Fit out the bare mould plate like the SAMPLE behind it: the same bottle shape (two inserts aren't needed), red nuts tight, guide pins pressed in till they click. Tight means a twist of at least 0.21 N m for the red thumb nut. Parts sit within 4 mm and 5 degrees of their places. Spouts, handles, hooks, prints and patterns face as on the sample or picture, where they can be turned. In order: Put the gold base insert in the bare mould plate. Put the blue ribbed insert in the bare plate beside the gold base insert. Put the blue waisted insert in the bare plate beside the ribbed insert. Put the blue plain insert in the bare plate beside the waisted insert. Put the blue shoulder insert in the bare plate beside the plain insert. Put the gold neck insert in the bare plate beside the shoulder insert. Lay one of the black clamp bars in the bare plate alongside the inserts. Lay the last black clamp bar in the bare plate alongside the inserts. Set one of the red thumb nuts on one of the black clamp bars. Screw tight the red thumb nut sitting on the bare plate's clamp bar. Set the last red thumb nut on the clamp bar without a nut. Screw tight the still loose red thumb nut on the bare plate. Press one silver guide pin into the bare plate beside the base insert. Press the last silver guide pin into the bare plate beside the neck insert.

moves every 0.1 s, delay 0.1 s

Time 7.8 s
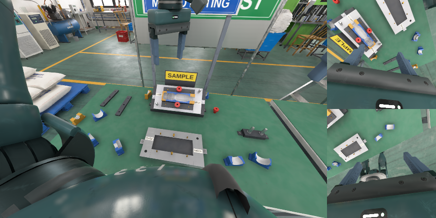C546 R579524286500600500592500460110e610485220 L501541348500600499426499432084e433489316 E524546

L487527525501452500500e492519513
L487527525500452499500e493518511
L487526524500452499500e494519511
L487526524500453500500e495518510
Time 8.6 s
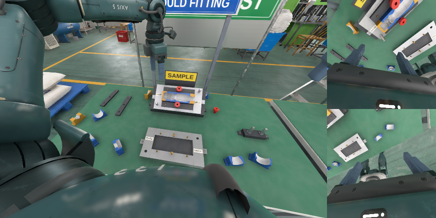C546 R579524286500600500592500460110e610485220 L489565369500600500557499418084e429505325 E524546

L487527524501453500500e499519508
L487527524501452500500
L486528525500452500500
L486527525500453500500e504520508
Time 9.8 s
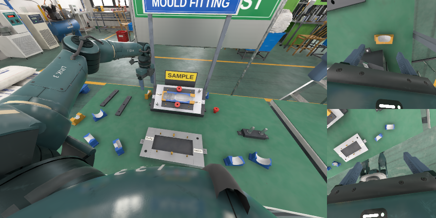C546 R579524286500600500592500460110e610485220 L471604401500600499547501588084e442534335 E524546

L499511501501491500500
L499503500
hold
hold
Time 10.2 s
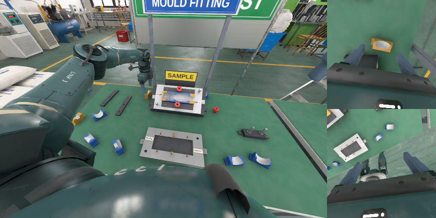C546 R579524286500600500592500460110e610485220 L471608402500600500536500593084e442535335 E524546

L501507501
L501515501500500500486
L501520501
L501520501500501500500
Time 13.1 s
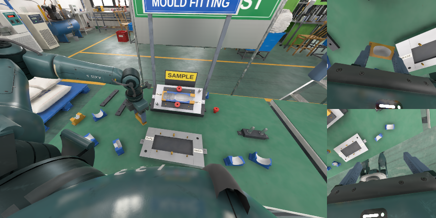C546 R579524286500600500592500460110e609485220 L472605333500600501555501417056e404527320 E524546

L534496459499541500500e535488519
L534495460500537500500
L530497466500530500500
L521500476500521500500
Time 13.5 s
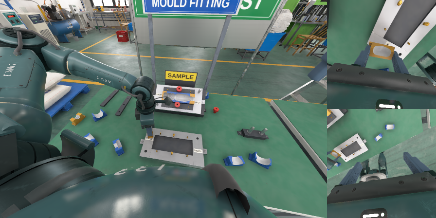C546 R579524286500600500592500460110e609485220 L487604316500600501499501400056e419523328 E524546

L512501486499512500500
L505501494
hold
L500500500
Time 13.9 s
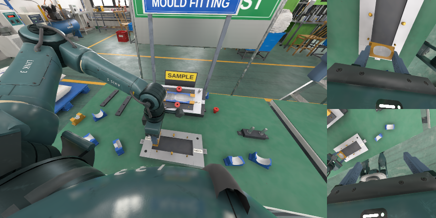C546 R579524286500600500592500460110e610485220 L491604310500600500484500401056e424523329 E524546

hold
L499503500
L497511501
L497517501
L498517501
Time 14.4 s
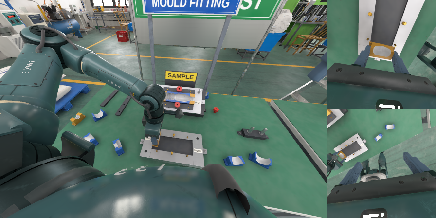C546 R579524286500600500592500460110e610485220 L490608311500600500484500401056e424526330 E524546

L499513501
L499510500
L499508500e501500501
L498506500
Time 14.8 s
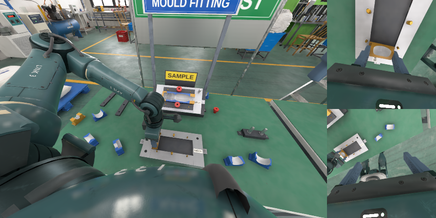C546 R579524286500600500592500460110e610485220 L490613311500600500484500401056e425528330 E524546

L498503501
hold
hold
L499501500500500500510
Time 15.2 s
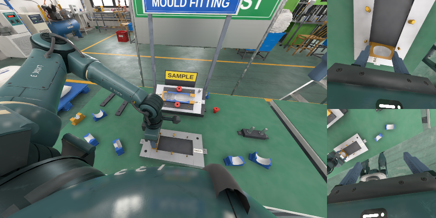C546 R579524286500600500592500460110e609485220 L489614311500600500484500401056e424528330 E524546

hold
hold
hold
L501499500501500500518
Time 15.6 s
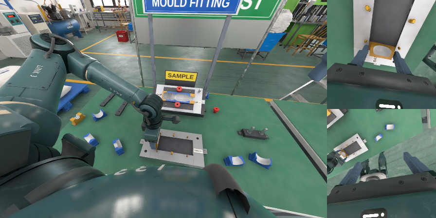C546 R579524286500600500592500460110e610485220 L489614311500600500484500401066e424528330 E524546

L500492500
L499485500500499500500
L494480504500491500500
L488479509500481500500
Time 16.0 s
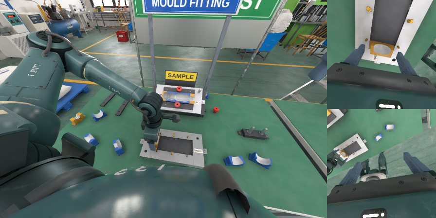C546 R579524286500600500592500460110e609485220 L489610311500600500486500401084e421525329 E524546

L480484515500472500500
L474492519499468500500
L470496521500477500500
L470496521e468503479
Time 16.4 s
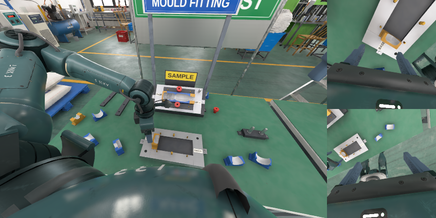C546 R579524286499600500592500460110e609485220 L481605317500600500522500402084e411525324 E524546

L475497517
L483498512
L491499507
hold
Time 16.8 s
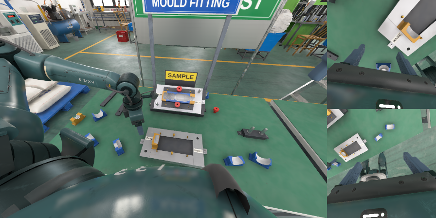C546 R579524286499600500592500460110e610485220 L470603324500600500530500404084e398527316 E524546

hold
hold
B500499498
B502495489
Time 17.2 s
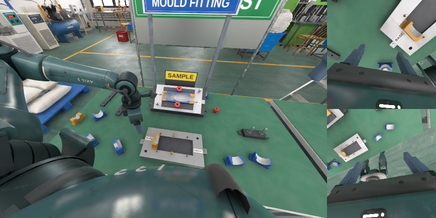C546 R579524286500600500592500460110e609485220 L470603325500600500529500404084e398527316 E524546

B505488476
B507481462
B509475450
B511470441
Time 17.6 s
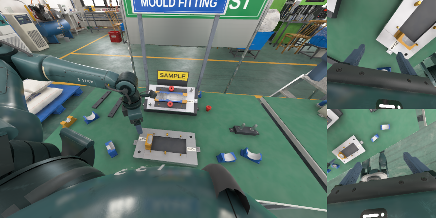C546 R579524286500600499592500460110e611485218 L470603325500600500529500404084e402527318 E524546

B512467435
B512465431
B512465430
B512466431
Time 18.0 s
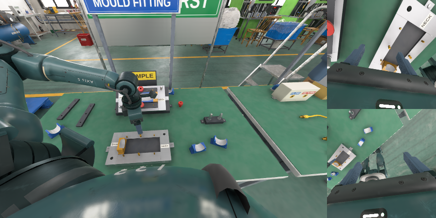C546 R579524286499600500592500460110e611485217 L470603325500600500529500404084e403527318 E524546

B511468435
B510471442
B509476452
B507482464
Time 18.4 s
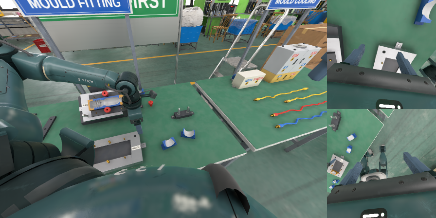C546 R579524286499600500592501460110e610485218 L470603325500600500529500404084e401527317 E524546

B504489477
B502495490
hold
hold
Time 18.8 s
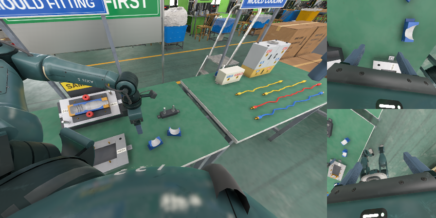C546 R579524286499600500592501460110e609485220 L470603325500600500529500404084e398527316 E524546

hold
hold
hold
hold
L496497509500506500500
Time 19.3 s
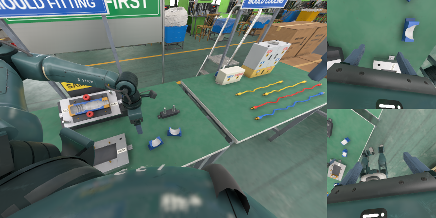C546 R579524286500600500592500460110e609485220 L470603325500600500529500404084e399527316 E524546

L491494519500514500500
L486491531500523501500
L481489541500529501500
L479487547500534502500
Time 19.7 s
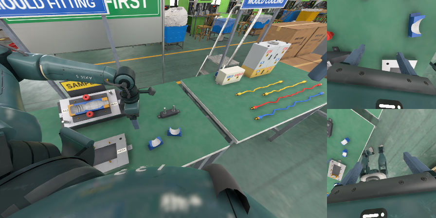C546 R579524286500600500592500460110e610485220 L465600335499600500505500400084e396528313 E524546

L477487550500536502500
L478487551500537502500e504495503
L477488551500537502500e508493506
L478489552500536502500
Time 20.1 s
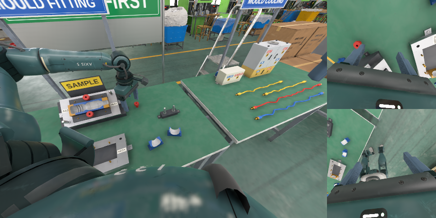C546 R579524286500600500592500460110e610485220 L456595356498600500453499411084e397526314 E524546

L478491551500535502500
L480493546500531502500
L483495540500527502500
L485498535500523502500
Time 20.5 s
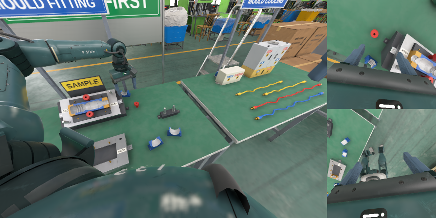C546 R579524286500600500592500460110e610485220 L446591377496600501418497443084e403525319 E524546

L485502531500520502500
L484509529500517501500
L484514526501516500500
L484519523501514499500
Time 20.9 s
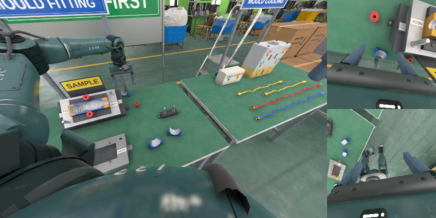C546 R579524286500600500592500460110e609485220 L439593390495600501405496469084e410528324 E524546

L485522521501512498500
L485524520501510498500
L486524518501509499500
L488521515501508499500
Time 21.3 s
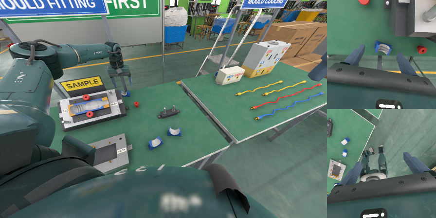C546 R579524286500600500592500460110e610485220 L433603399498600503401499485084e415534327 E524546

L490517512501506499500
L494509507
L498503502501501500500
hold
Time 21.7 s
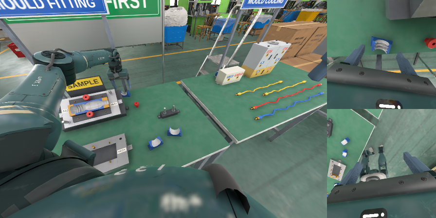C546 R579524286500600500592500460110e610485220 L429608403500600504400500492084e418538329 E524546

hold
L501507501
L501515502500499500486
L500520502
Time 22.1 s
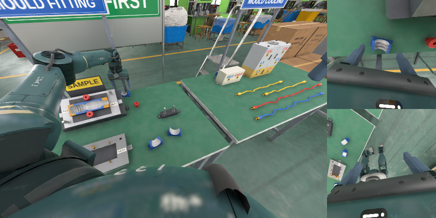C546 R579524286500600500592500460110e610485220 L429611404500600504400500493083e419539329 E524546

L499519502
L500516501
L501511500500500500475
L500505500
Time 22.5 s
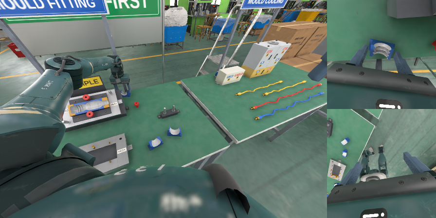C546 R579524286500600500592500460110e609485220 L429618404500600504400500492065e422543330 E524546

hold
hold
hold
hold
R501510498500500500474 L501491500
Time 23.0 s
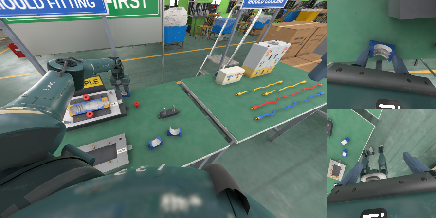C546 R579524286500600500592500460110e610485220 L429619404500600504400500492055e422544330 E524546

R503523496500499500500 L503482498499499500500
R505536493500498500500 L512480491495497499500
R507547491500498500500 L521483484492496499500e502487502
R507554491500497500500e522529495 L526487481492495499500e501486500
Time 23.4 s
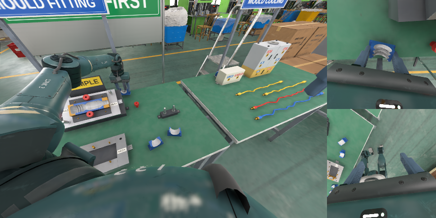C546 R581536284500600500592500461085e615491218 L433612402500600500401500489055e421539330 E524546

R508558490500497500500e521531496 L525490479493495500500
R508559489500497500500e517527494 L524493477495494500500
R507559489500496500500 L523494477498494501500
R507559489500496501500e516534497 L522494477500494501500
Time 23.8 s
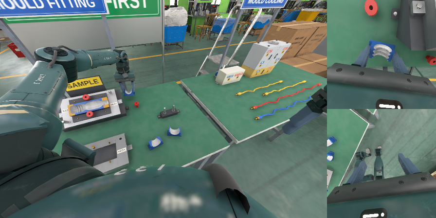C546 R584561280500600500594500466084e623504216 L444609392500600491402499481055e418534329 E524546

R507559490500496501500e517540497 L522495476500494501500
R507559490500496500500e514537497 L523495475500493501500
R507558490501497500500e510534496 L524495474501492501500
R506555490501497500500e508531495 L528495470501490501500
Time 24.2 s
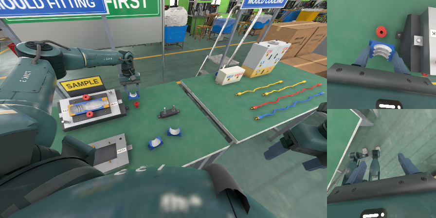C546 R587587276500600499596500471084e629520215 L453606382499600492404497471055e414530326 E524546

R506549491e506529496 L532494465501489501500
R505537494500498500500e504524498 L536494462501487501500
R503525496 L537495461501486501500
R502513498 L537495460501486501500
